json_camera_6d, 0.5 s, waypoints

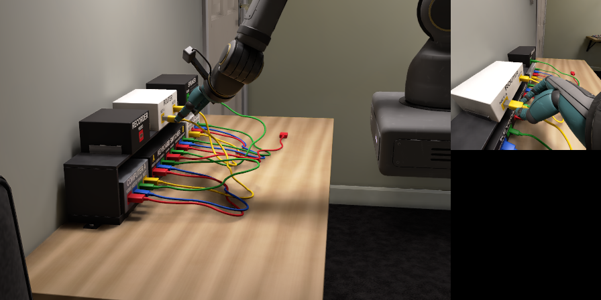R -89 -66 1243, -71 63 31, 23 -21 95, 4, tips 13 27 104, 13 50 105, 6 38 54. Base. Camera 1165, -1 -96 -28
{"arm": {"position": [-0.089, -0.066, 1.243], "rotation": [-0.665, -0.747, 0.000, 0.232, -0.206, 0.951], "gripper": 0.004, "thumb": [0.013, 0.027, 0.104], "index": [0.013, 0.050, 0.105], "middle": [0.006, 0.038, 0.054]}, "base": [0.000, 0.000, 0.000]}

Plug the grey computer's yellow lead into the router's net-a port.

{"arm": {"position": [-0.091, -0.066, 1.243], "rotation": [-0.664, -0.748, -0.001, 0.232, -0.206, 0.951], "gripper": 0.000, "thumb": [0.013, 0.034, 0.102], "index": [0.015, 0.043, 0.102], "middle": [0.006, 0.038, 0.054]}, "base": [0.000, 0.000, 0.000]}
